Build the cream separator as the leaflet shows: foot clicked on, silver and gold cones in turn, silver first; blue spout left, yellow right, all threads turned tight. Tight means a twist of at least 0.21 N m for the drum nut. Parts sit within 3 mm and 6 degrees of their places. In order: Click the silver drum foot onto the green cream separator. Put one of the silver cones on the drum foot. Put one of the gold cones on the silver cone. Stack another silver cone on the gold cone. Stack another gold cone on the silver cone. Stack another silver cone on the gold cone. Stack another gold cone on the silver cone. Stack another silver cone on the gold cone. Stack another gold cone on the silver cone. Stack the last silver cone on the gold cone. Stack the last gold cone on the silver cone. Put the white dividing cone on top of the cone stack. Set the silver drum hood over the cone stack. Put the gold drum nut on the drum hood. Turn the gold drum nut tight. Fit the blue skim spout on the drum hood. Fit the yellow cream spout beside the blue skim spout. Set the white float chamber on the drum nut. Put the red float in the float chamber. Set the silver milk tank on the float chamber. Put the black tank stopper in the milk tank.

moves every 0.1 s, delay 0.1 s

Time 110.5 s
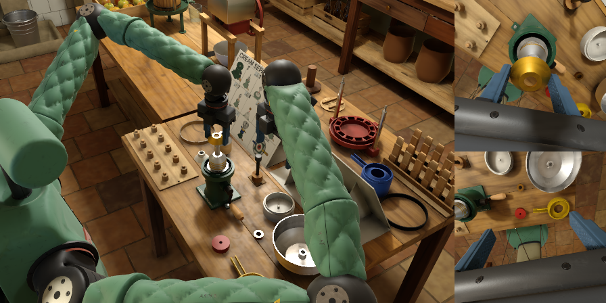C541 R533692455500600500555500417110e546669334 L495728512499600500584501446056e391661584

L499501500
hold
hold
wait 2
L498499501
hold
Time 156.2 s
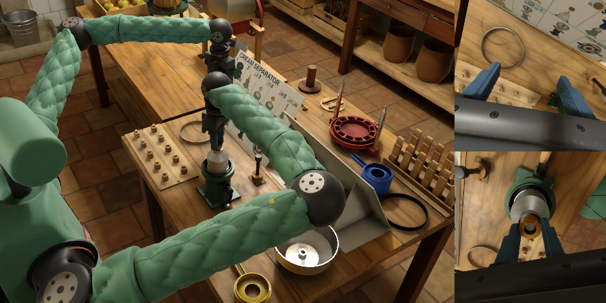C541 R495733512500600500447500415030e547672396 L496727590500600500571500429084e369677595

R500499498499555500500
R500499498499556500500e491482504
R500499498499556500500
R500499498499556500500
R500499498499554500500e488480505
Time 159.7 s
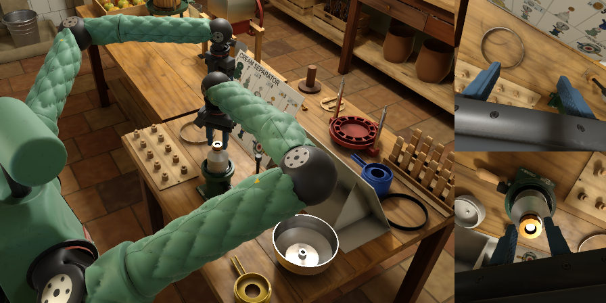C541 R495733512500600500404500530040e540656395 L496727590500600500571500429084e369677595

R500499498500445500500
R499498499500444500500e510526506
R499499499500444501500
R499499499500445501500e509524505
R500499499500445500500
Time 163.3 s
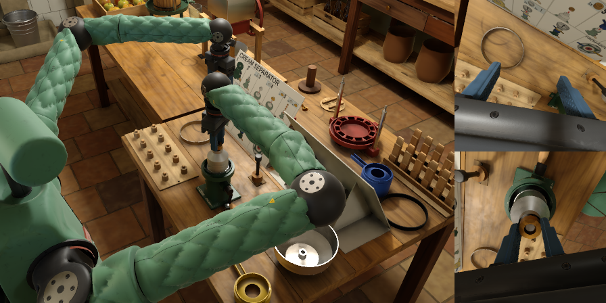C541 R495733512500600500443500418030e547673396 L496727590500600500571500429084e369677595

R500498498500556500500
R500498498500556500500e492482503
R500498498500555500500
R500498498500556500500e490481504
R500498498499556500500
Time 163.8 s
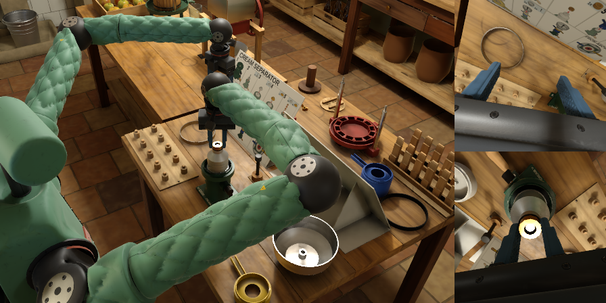C541 R495734512500600500400500508030e543661395 L496727590500600500571500429084e369676595

R500498498500556500500
R500498498500557500500e487479505
R500498498500557500500
R500498498500559500500e483476507
R500498498499559500500
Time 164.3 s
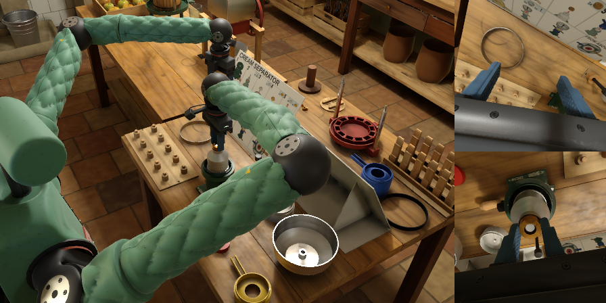C541 R495734512500600500459500591030e536648395 L496727590500600500571500429084e369677595

R500498498499559500500
R500498498499559500500e477473510
R500498499499559500500
R500498499499557499500
R500498499499541499500
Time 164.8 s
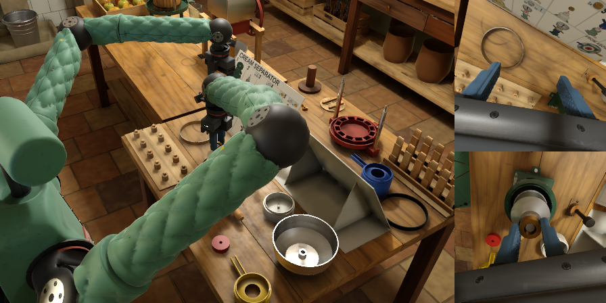C541 R495734512499600500564500576030e524632396 L496727590500600500571500429084e369677595

R500498499500517500500
hold
R500498499500500500500
R500499498
hold
hold
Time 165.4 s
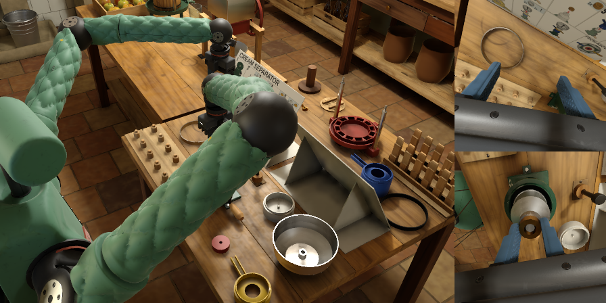C541 R495734511500600500582500557030e518626397 L496727590500600500571500429084e370677595

hold
hold
R500499498500500500500
hold
hold
hold
R500499498500500500510
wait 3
R499498499500490500500
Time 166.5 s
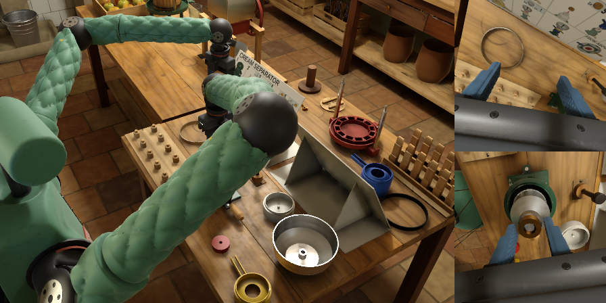C541 R495734511500600500582500557040e518626397 L496727590500600500571500429084e370677595

R499498500500467500500
R499498500500449500500
R500499499500443500500
R500499498500442500500e526534502
R500498498501443500500
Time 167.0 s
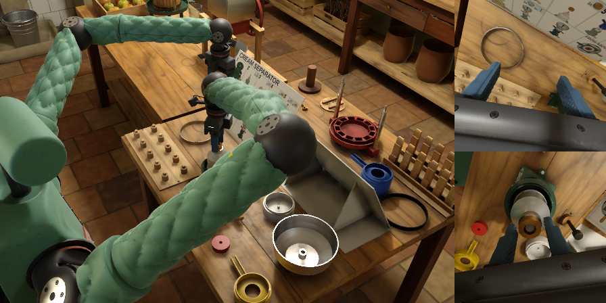C541 R495734512500600500519501598040e528637396 L496728590500600500571500429084e370677595

R499498499501442500500
R499499499500441500500e519533505
R500499499500443500500
R499499499500443500500
R499499498500443500500e514528505
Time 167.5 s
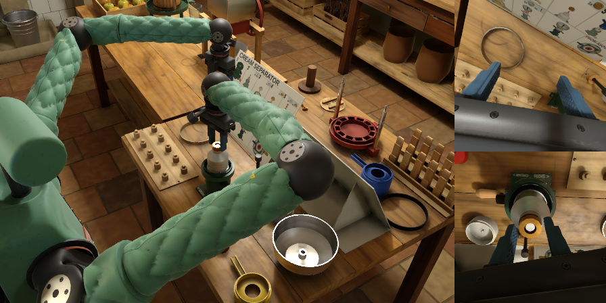C541 R495734512500600500421500562040e538652395 L496727590500600500571500429084e369677595

R500499498500445500500
R500498498500446500500
R499499499500444500500e511527506
R500499499500445500500
R499499499500444500500e509524505
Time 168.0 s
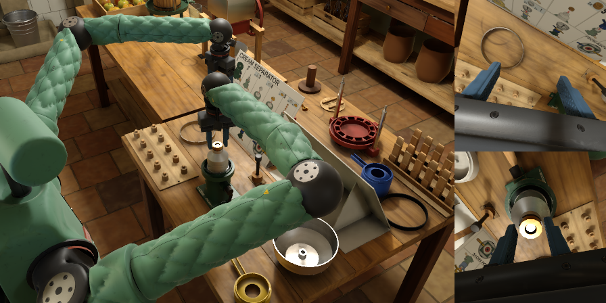C541 R495734511500600500408500462040e544665396 L496727590500600500571500429084e369677595

R499499499500445501500
R499498499500444500500e507524507
R500499498500445500500
R500499498500445500500e505520506
R500499499500444500500
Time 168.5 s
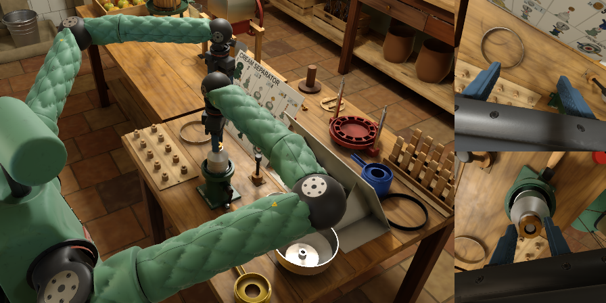C541 R495734511500600500488500401040e548676397 L496727590500600500571500429084e369677595

R499498499500445500500
R499499498500446500500e504521507
R500499499500445500500
R500499499500445500500e503518506
R499499499500444500500
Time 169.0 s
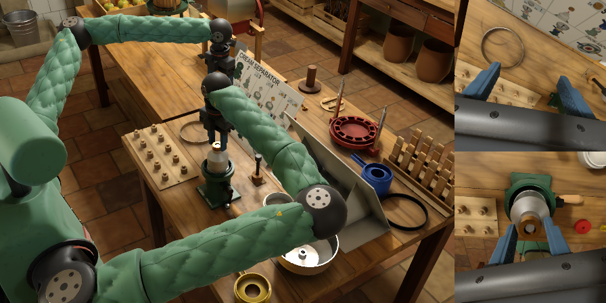C541 R495734512500600500580500440040e551685399 L496727590500600500571500429084e369677595

R500498498500444500500
R500499498500455500500e502515505
R500499499500478500500
R499498499
R499499499500499500500
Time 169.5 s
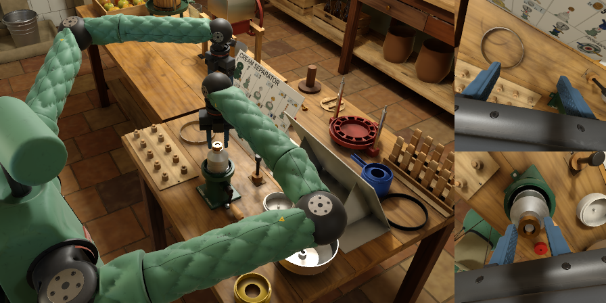C541 R495734512500600500600500509040e552691400 L496727590500600500571500429084e369676595

hold
hold
R500498498500501500460
hold
hold
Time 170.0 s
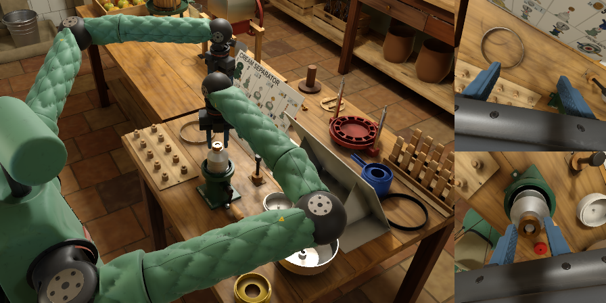C541 R495734511500600500600500509040e552691400 L496727590500600500571500429084e369677595

hold
hold
hold
R500499499500510500500
R500499499500533500500
R500499499500550500500e498491500
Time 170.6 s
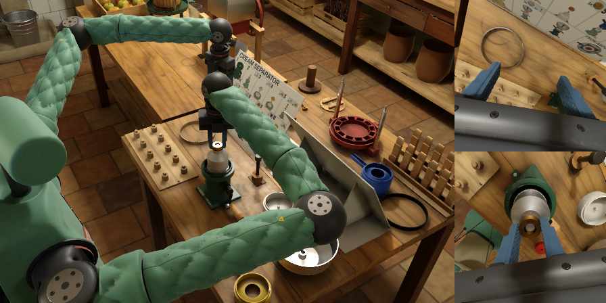C541 R495734511500600500600500503030e552691400 L496727590500600500571500429084e369676595

R500499499500555500500
R500499499500557500500
R500499499500558500500e497488500
R500499499500556499500
R501499499500555499500e496486501
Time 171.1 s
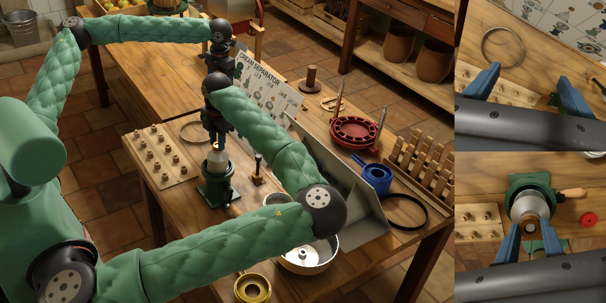C541 R495734512499600500555500417030e550684398 L496727590500600500571500429084e369677595

R501499499500556500500
R501499498500556500500e495485500
R501499498500556500500
R500499498499556499500
R500499498499556499500e493483503
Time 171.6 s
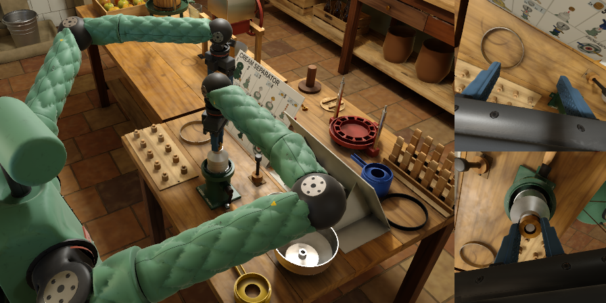C541 R495734512499600500455500411030e548674396 L496728590500600500571500429084e369677595

R500498498500556500500
R500498498500556500500e492482502
R500498498499556500500
R500498498499556500500e490480504
R500498498500557500500
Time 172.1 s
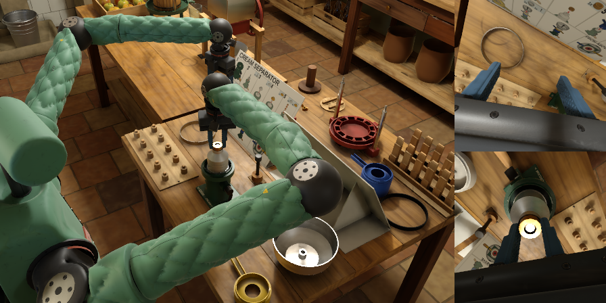C541 R495734512500600500400500496030e544663395 L496727590500600500571500429084e369677595

R500498498500549500500
R500498498499534500500
R500498498499523500500
R500498498500519500500e495494506
R500498498500519500500
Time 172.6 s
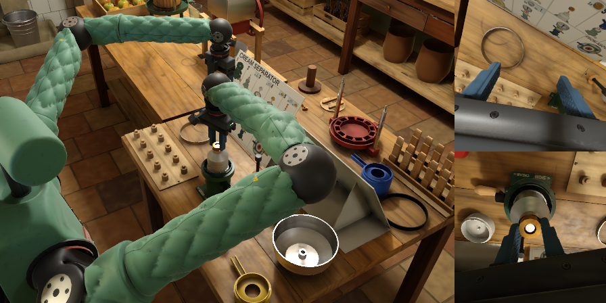C541 R495734512499600500426500567030e539654395 L496727590500600500571500429084e369677595

R500498498500519500500
R500498498500519500500
R500498498500518500500
R500498498500518500500
R500498498500519500500
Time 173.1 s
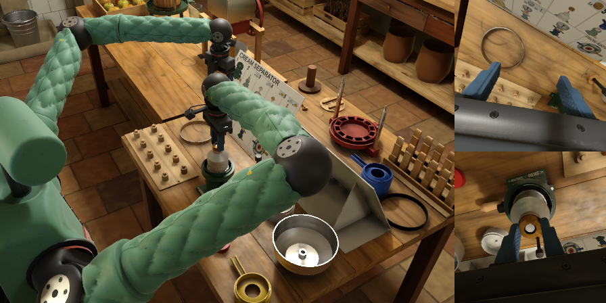C541 R495734512500600500455499589030e536649395 L496727590500600500571500429084e369677595

R500498498500519500500e493493507
R500498498499519500500
R500498498499517500500
R500499499500495500500
R500499499501489500500
